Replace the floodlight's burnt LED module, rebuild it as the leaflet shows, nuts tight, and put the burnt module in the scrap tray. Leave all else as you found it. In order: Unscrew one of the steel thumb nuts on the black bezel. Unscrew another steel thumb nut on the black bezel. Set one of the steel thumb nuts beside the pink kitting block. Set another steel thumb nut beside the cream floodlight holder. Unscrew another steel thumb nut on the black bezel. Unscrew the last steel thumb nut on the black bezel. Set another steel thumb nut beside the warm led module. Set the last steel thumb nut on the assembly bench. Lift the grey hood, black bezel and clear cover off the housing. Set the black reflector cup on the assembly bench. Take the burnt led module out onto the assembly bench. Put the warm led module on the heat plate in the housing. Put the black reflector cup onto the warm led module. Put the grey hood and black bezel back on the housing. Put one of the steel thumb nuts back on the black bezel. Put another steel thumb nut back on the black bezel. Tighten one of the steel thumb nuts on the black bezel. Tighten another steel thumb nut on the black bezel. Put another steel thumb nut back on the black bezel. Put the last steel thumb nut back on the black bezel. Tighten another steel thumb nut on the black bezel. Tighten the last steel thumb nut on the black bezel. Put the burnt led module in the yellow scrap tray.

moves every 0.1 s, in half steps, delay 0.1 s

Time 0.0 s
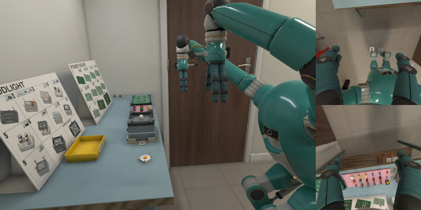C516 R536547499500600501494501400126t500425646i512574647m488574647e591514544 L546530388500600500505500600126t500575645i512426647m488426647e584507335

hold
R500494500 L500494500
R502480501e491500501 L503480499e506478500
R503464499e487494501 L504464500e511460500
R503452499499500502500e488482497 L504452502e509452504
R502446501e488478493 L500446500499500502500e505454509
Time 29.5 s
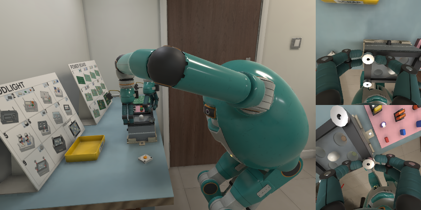C516 R493568456500600500555500584025t500478629i512520630m488520630e497512531 L472567422500600500516500599025t500522630i512480630m488480631e508508357

R500500500500616500500 L500500500502616501500
R500500500500616500500 L500500500500616500500e496512498
R500500500500616500500 L500500500500616500500
R500498500500616500500e508476501 L500500500500614500500
R500500500500616500500 L500500500500614500500
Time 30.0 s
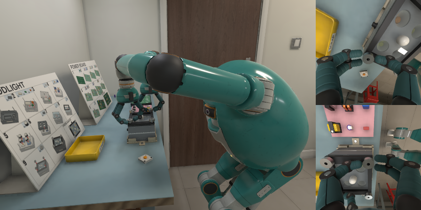C516 R493568456500600500600500490025t500478629i512520630m488520630e498507531 L472567422500600500595500532025t500522630i512480630m488480631e507512356

R500500500500616500500 L500500500502616501500e496514498
R500500500498616499500 L500500500502616501500
R500500500498618499500 L500500500499616502500
R500500500500610500500 L500502500499608502500e497508501
R500500500500568500500 L500500500500568500500
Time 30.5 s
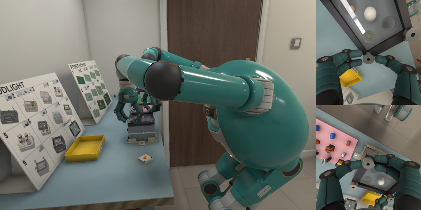C516 R493568456500600500539500408025t500478629i512520630m488520630e500502531 L472567422500600500574500433025t500522630i512480630m488480631e506515356

R501500498500524500500
R500500500 L500500500500504500500
hold
hold
Rt500505500i500496500m500496500 L500500500500498500500t500495500i500504500m500504500
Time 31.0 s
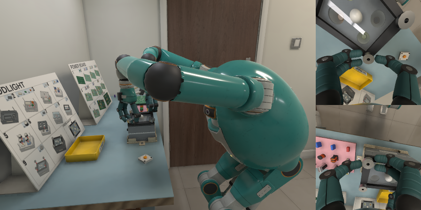C516 R493568456500600500529500404025t500478629i512520630m488520630e500502531 L472567422500600500566500425025t500522630i512480630m488480631e506515356

R500500500500498500500i500495500 Lt500494500i500505500m500505500
R500500500500496500500t500501500m500496500 L500500500500496500500
R501500498500492500500t500500499i500501500m500501500 L500500500500492500500t500499498i500500499m500500499
R501500498500478500500t500503498i500499499m500499499e501496498 L498500499500478500500t500496497i500501499m500502498
R500500500500462500500t500508496i500497498m500497498 L497500501500462500500t500493495i500504497m500505496
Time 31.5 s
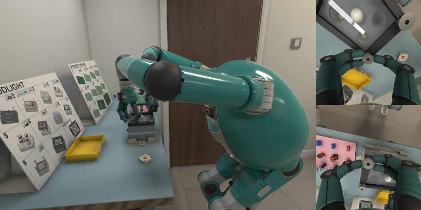C516 R493568456500600500537500407021t500480629i512517630m488517630e500502531 L472567422500600500572500431018t500519629i512484630m488483630e506515356

R500500500500440500500t500510495i500494497m500494497 L499500502500440500500t500492495
R501500498500420500500 L499500502500420500500t500491496i500507498m500506498
R501500498499400502500t500509496i500494498m500494498 L499498502500402500500i500506498
R501500498499388502500e494516500 L499498502500390500500e506482502
R501498498502382501500 L499498502500384500500
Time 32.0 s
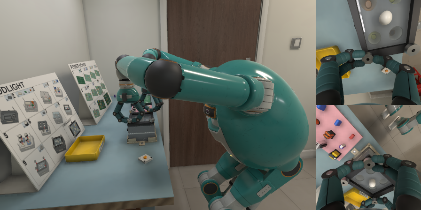C516 R493568456500600500592500460014t500483628i512514629m488515629e499506532 L472567422500600500600500502014t500517629i512486629m488486629e507513356

R501498498502382501500 L500498500500382500500m500504499
R501500498500382500500t500508496m500495498 L500498500500382500500t500493497i500504499e503486503
R503500499500382500500t500507497i500496499 L498500499500384500500t500494497m500503499
R503500499502382501500t500506497i500497499m500496499e494514498 L498500499500386500500t500495498i500503499e506482502
R502500501502384501500m500497499 L499500497501384498500t500496498m500502499
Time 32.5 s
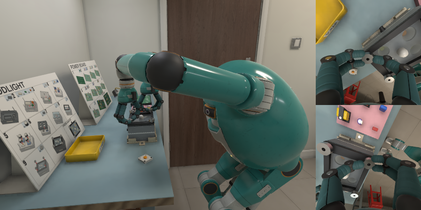C516 R493568456500600500577500564014t500483629i512514630m488515629e497511531 L472567422500600500545500589014t500517629i512485630m488486629e508509357

R502500501500384500500t500505498i500498499 L501500498501384498500i500502499
R502502501500382500500e496516500 L501500498500384500500t500496498m500501500e506482502
R502502501502382501500t500504498m500498499 L501500498498384499500
R501500503502382501500i500499499 L501500498498384499500
R501502503500382500500 L501500498500384500500e507480503
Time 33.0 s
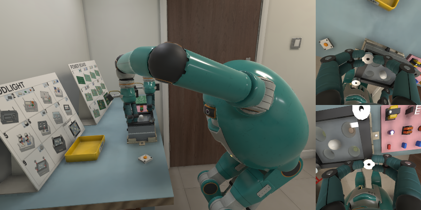C516 R493568456500600500478500598015t500483629i512514630m488515629e496516531 L472566422500600500442500581015t500517629i512485630m488486630e509504358

R499502502500384500500 L501500498500384500500
R499502502502384501500i500498499e496512498 L501500498501384498500
R499502502502384501500t500506497i500497499m500497499 L501502498501386498500
R499502502500384500500 L503500499498386499500
R499500502500384500500t500507497i500496499m500496499 L503500499498384499500e509478510
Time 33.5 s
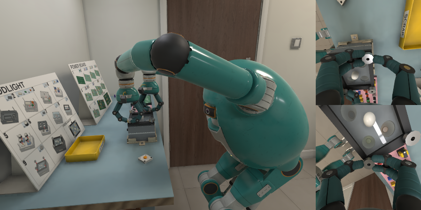C516 R493568456500600500403500526015t500483629i512514629m488515629e494520530 L472566422500600500401500486015t500518629i512485630m488485630e511499359

R497500501500384500500e496514498 L502502501500384500500
R497500501500382500500 L502500501500384500500
R498502499500382500500 L502500501501384498500
R498502499500384500500t500506498i500498499e497512497 L502502501501386498500
R498502499502384501500t500505498m500497499 L502500501500384500500
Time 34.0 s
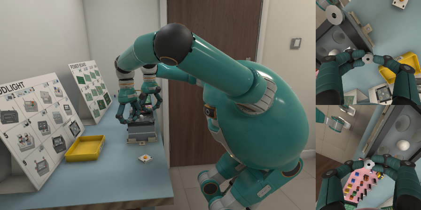C516 R493568456500600500433500426014t500483629i512514630m488515630e494524530 L472566422500600500466500406015t500517629i512485630m488485630e513494361

R496502498502392501500 L502500501500392500500e509474515
R496502498500430500500i500499500m500498499 L501500503500432500500
R499502497t500505498 L501500503500476500500
R499502497500496500500
hold
